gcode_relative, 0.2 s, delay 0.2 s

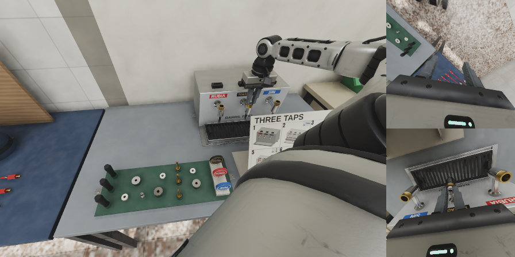R 328 -581 954, 0 0 -100, 57 82 0, 14. L 320 329 1159, 1 0 -100, 0 100 0, 61. Base. Head -42 47. Camera 100 -53 1341, 51 -45 -73, -66 -75 0

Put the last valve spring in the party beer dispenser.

T1 G91 G1 X1.3 Y15.6 Z12.9 A0.0 B0.0 C0.0 S29.3
